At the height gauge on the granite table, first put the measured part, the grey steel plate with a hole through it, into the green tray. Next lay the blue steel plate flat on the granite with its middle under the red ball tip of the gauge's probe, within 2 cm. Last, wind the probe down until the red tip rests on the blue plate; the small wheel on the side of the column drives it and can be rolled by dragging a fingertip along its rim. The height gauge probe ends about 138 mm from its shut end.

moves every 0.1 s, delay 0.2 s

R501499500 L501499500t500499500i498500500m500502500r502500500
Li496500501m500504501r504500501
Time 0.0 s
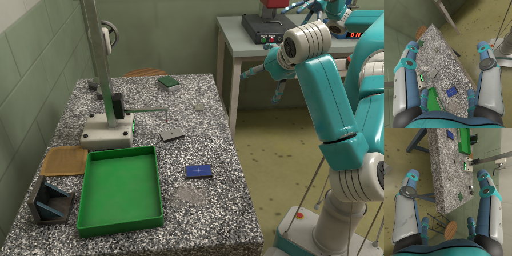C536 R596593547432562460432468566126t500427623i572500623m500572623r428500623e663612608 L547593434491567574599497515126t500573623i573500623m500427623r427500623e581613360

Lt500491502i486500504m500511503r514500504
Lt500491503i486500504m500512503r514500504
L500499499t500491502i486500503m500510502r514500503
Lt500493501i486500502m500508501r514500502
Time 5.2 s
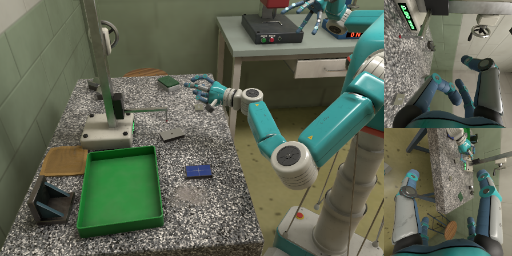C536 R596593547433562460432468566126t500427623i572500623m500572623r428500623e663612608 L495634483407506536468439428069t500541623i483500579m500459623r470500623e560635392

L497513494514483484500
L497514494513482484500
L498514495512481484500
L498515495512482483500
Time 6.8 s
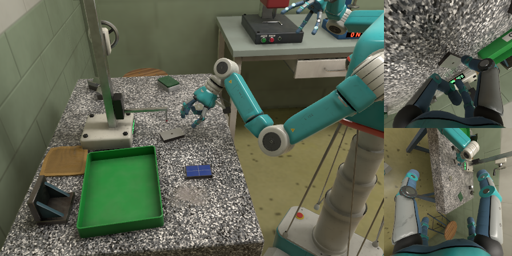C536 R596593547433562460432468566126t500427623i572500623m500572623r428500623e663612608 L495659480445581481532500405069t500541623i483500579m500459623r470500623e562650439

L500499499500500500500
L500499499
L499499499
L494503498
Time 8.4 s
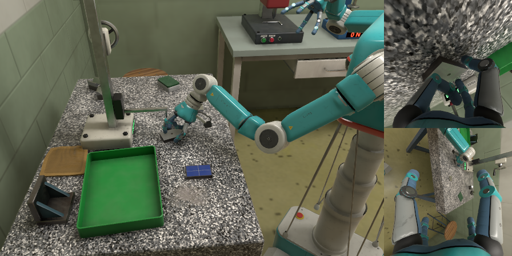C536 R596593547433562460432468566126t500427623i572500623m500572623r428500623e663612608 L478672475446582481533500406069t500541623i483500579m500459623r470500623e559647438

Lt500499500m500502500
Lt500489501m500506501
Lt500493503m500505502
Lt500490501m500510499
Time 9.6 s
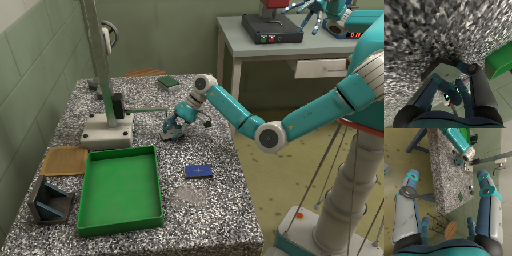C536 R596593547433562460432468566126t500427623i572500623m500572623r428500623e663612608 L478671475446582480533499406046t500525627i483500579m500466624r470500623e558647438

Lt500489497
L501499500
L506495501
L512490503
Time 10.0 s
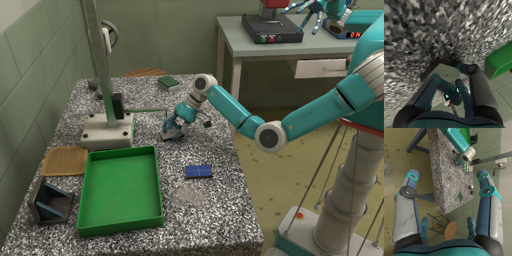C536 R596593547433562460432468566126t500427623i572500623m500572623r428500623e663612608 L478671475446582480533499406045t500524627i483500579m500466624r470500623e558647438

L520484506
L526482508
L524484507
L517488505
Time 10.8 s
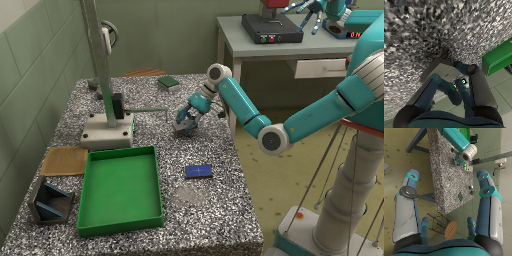C536 R596593547433562460432468566126t500427623i572500623m500572623r428500623e663612608 L491664479446582481533500406045t500525627i483500579m500466624r470500623e562650438

L505482490500507500500
L502474479500511500500
L496470469500514501500
R501498499 L486477461500513501500
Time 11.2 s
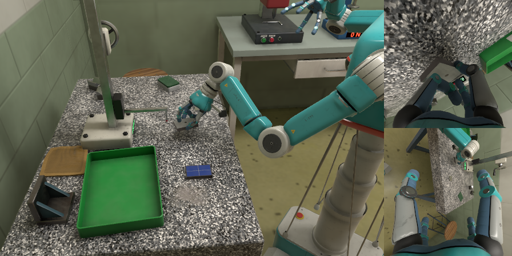C536 R596593548433562460432468566126t500427623i572500623m500572623r428500623e663612608 L491657473444582488521500402045t500524627i483500579m500466624r470500623e561650433

L476486458500510500500
L469493458500508500500
L467497459501506500500
L467498459501505501500
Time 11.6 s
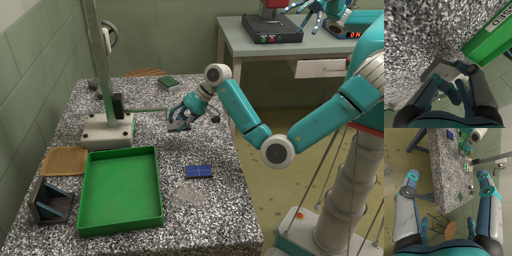C536 R596593547433562460432468566126t500427623i572500623m500572623r428500623e663612608 L480653455443582496506500400045t500524627i483500579m500466624r470500623e558646418

L467499459500505501500
L467499459500505501500
L466498459500505501500
L466498459500505500500e490483491
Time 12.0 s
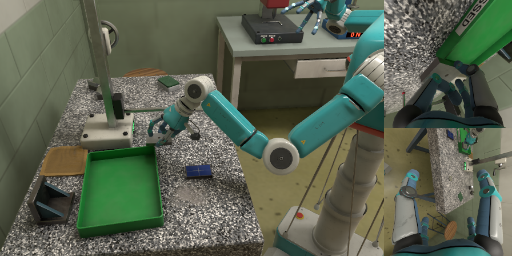C536 R596593547433562460432468566126t500427623i572500623m500572623r428500623e663612608 L465653436443582501498500400045t500524627i483500579m500466624r470500623e556640408

L467498460500505500500
L467499460500505501500
L467500460500505501500
L472508465500504501500
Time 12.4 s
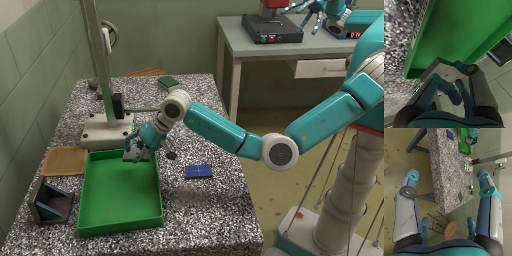C536 R596593547433562460432468566126t500427623i572500623m500572623r428500623e663612608 L450654418443582506490500400045t500525627i483500579m500466624r470500623e551631405

L477517472500503501500
L485526482
L494530491
L499525497
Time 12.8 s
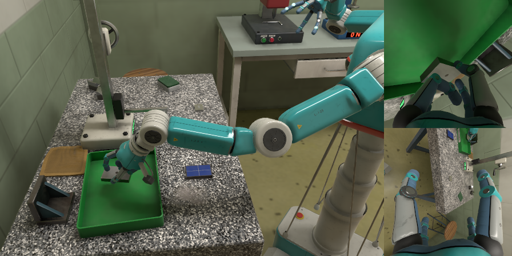C536 R596593547433562460432468566126t500427623i572500623m500572623r428500623e663612608 L442662407443582508486500401045t500525627i483500579m500466624r470500623e545621407

L500515499
L501505500
hold
L501497500
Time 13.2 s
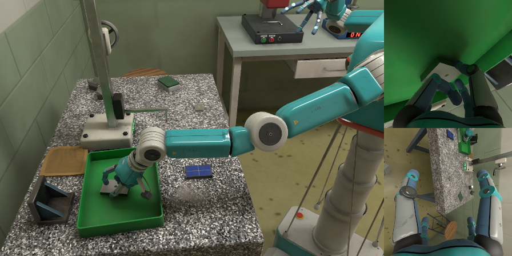C536 R596593547433562460432468566126t500427623i572500623m500572623r428500623e663612608 L442671407443582508486500401045t500525627i483500579m500466624r470500623e544621410

hold
Lt500503499m500493500
Lt500506498m500488501
Lt500506498m500488501
L501500499t500507498m500488500
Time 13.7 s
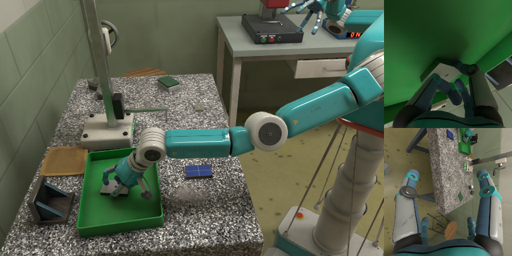C536 R596593547433562460432468566126t500427623i572500623m500572623r428500623e663612608 L441670407443582508486500401052t500527627i483500579m500461624r470500623e544621410

L501501499t500509498m500491499
Lt500505499m500493499
Lt500501499m500496499
Lt500498499m500498499
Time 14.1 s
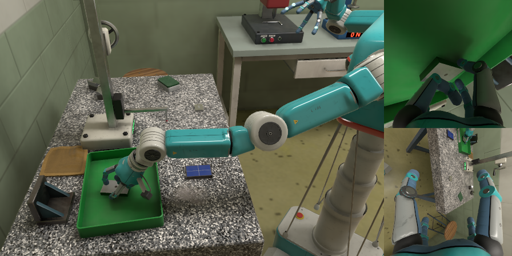C536 R596593547433562460432468566126t500427623i572500623m500572623r428500623e663612608 L441671407443582508486500401072t500535624i483500579m500450625r470500623e544621410

Lt500498499
hold
Lt500499500
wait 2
L501495500500497500500
L502491500500493500500
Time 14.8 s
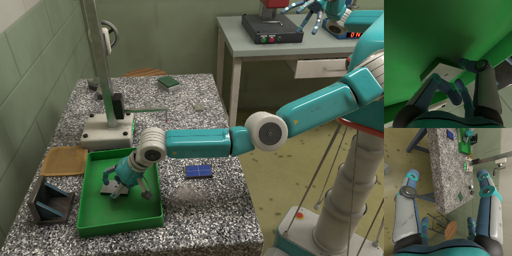C536 R596593547433562460432468566126t500427623i572500623m500572623r428500623e663612608 L442671407443582507487500401073t500533623i483500579m500447623r470500623e544621410

L503486501500489500500
L504482501500486500500
L504480501500484500500
L506480501500483500500
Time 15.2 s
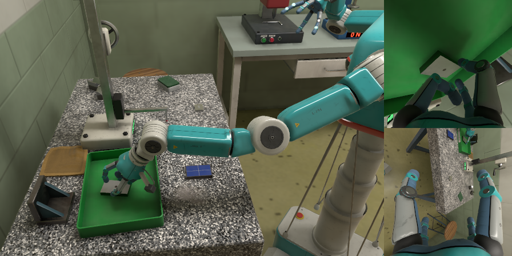C536 R596593547433562460432468566126t500427623i572500623m500572623r428500623e663612608 L442665407442582499502500400073t500533623i483500579m500447623r470500623e546624408

L516480504501484500500
L528482508501487500500
L541489510
L550496511499500501500e530534478
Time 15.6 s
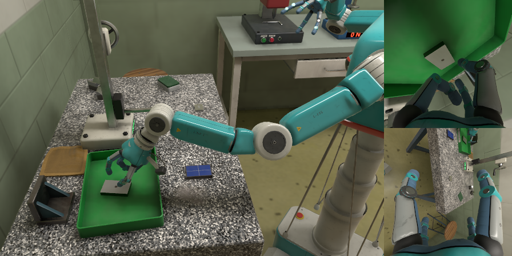C536 R596593548433562460432468566126t500427623i572500623m500572623r428500623e663612608 L449657409444582486525500403073t500533623i483500579m500447623r470500623e549629406

L553500511499504501500e534533479
L553501511500505501500
L553501512500505501500
L553502513500505501500
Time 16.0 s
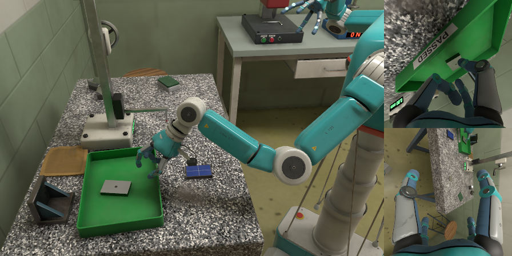C536 R596593547433562460432468566126t500427623i572500623m500572623r428500623e663612608 L471657415442580486523500403073t500533623i483500579m500447623r470500623e564643397

L553502513500506501500
L552502512500506500500
L550501511500505500500
L545501511500505501500
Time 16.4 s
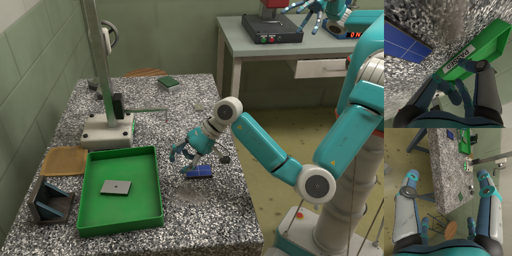C536 R596593547433562460432468566126t500427623i572500623m500572623r428500623e663612608 L494658421440579491515500401073t500533623i483500579m500447623r470500623e578651390

L533501508e521510496
L521501505500502500500
L510500503
L503499501
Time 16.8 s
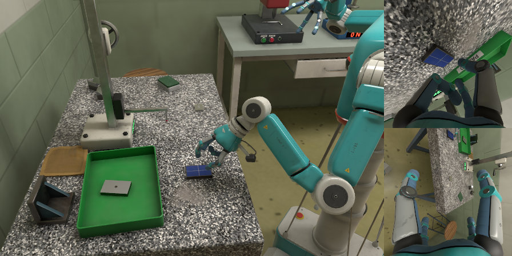C536 R596593547433562460432468566126t500427623i572500623m500572623r428500623e663612608 L509659425439579494511500401073t500533623i483500579m500447623r470500623e588655388

hold
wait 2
L497504499
L493511498
L490517498
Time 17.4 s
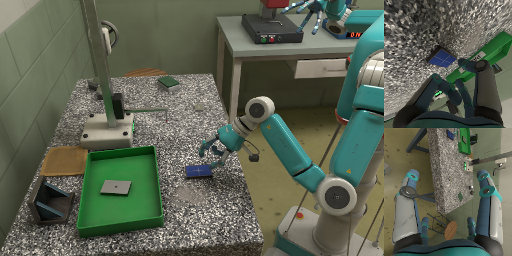C536 R596593547433562460432468566126t500427623i572500623m500572623r428500623e663612608 L509660425439579494510500401073t500533623i483500579m500447623r470500623e588655388

L488519498
L489518498
L491516499
L494512499
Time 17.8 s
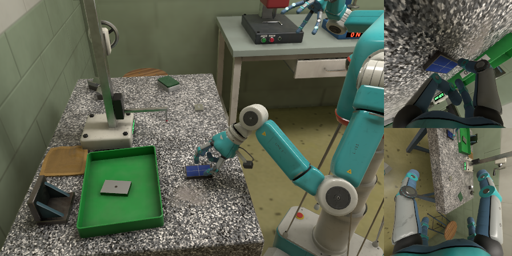C536 R596593547433562460432468566126t500427623i572500623m500572623r428500623e663612608 L505667425439579494510500401073t500533623i483500579m500447623r470500623e590656388

L496508499
L498504499
hold
hold
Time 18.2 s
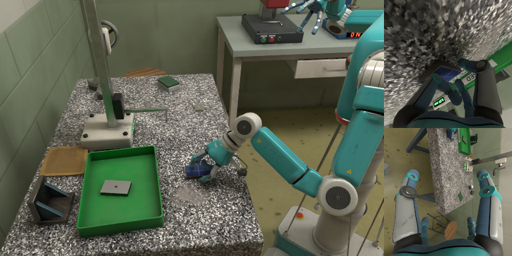C536 R596593547433562460432468566126t500427623i572500623m500572623r428500623e663612608 L503672424439579494510500400073t500533623i483500579m500447623r470500623e590657389

Lt500491500m500509500
Lt500493502m500511500
Lt500490500m500505502
Lt500495499m500511499
L500499500t500491501m500512499
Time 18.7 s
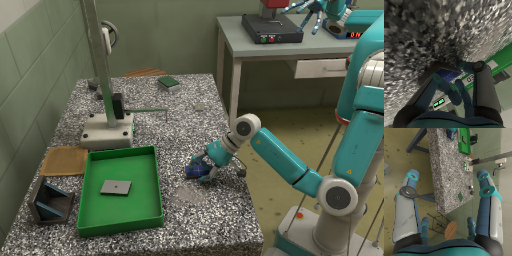C536 R596593547433562460432468566126t500427623i572500623m500572623r428500623e663612608 L502672424439579494510500400057t500526625i483500579m500455624r470500623e590657389

Lt500487498m500512499
Lt500487497m500511498
Lt500484495m500512498
Lt500483493
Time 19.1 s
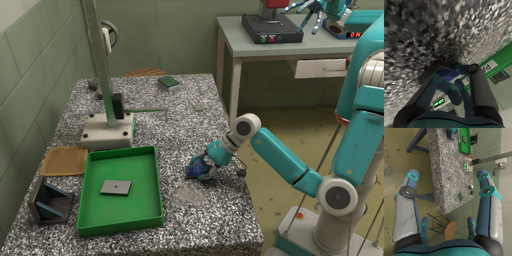C536 R596593547433562460432468566126t500427623i572500623m500572623r428500623e663612608 L502672424439579494510500401046t500519625i483500579m500460624r470500623e590657389

hold
Lm500516497
Lt500487494
L500498500t500488494m500518497
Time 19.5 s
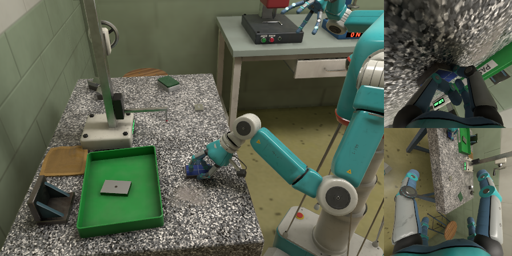C536 R596593547433562460432468566126t500427623i572500623m500572623r428500623e663612608 L502672424439579494510500400045t500515625i483500579m500457624r470500623e590657389

L500493500
L501488500
L500484500
L501485500
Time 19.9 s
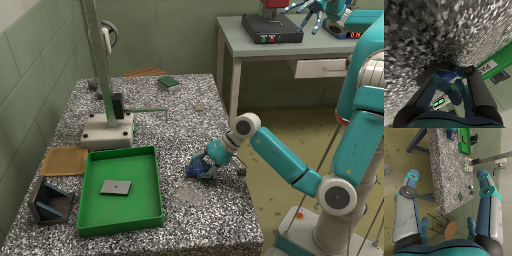C536 R596593547433562460432468566126t500427623i572500623m500572623r428500623e663612608 L502671424439579494510500400045t500515625i483500579m500457624r470500623e589656389

L501489500
hold
hold
hold
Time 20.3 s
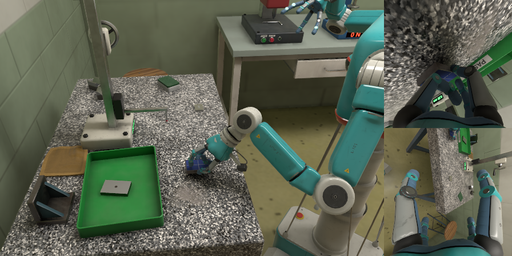C536 R596593547433562460432468566126t500427623i572500623m500572623r428500623e663612608 L502667424439579494510500401045t500515625i483500579m500457624r470500623e588655388

L499498507
L496498517
L492498529e484504523
L489498538e480504530
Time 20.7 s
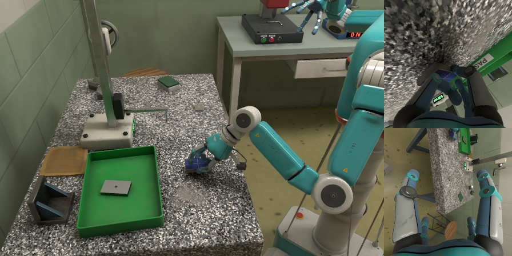C536 R596593547433562460432468566126t500427623i572500623m500572623r428500623e663612608 L501667430439579494510500401045t500515625i483500579m500457624r470500623e585655391

L488497543e477502533
L487497544e477500534
L488498545e479498536
L488497545
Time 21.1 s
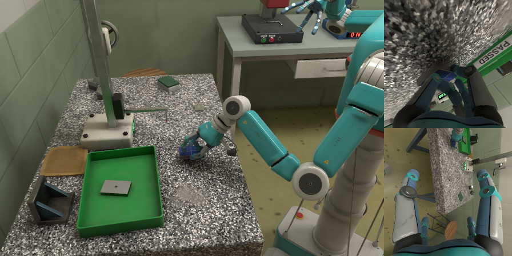C536 R596593547433562460432468566126t500427623i572500623m500572623r428500623e663612608 L495667446439579494510500401045t500515625i483500579m500457624r470500623e575656405

L487497545
L486498544501501500500
L482499539
L478501530
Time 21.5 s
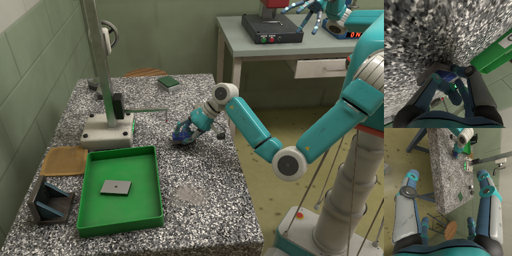C536 R596593547433562460432468566126t500427623i572500623m500572623r428500623e663612608 L488667466439579494509500400045t500515624i483500579m500457624r470500623e566654420

L475504516
L475507504
L483507498
L492506498
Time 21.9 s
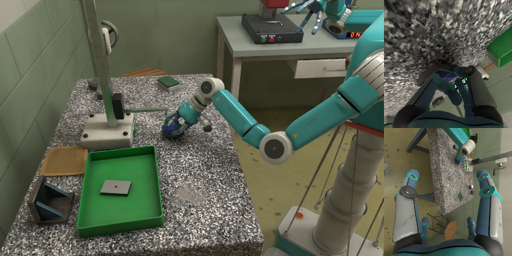C536 R596593547433562460432468566126t500427623i572500623m500572623r428500623e663612608 L476671474439579494509500400045t500515624i483500579m500457624r470500623e560649429

L498502499
hold
hold
Lt500502499m500494500r492500500
Lt500507499m500488500r488500502
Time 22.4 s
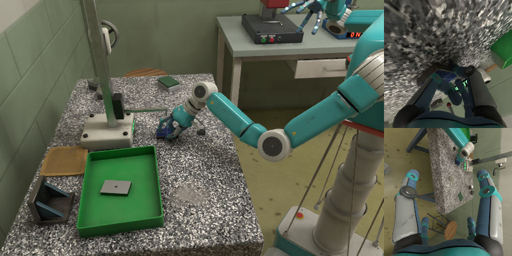C536 R596593547433562460432468566126t500427623i572500623m500572623r428500623e663612608 L474672474438579495509500400045t500515624i483500579m500457624r470500623e559648430

Lt500514503r488500502
L501500500t500518504m500491500r488500501
Lt500516502m500499499r488500500
Lt500515501m500503500r488500500
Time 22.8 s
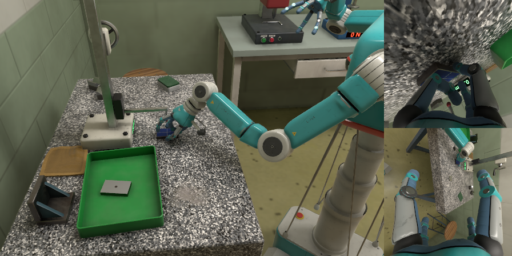C536 R596593547433562460432468566126t500427623i572500623m500572623r428500623e663612608 L474672474438578495509500400068t500527626i483500579m500446624r458500625e559648430

Lt500515500m500504499r488500499
Lt500518500r488500499
Lt500518499r488500498
Lt500517497r488500497
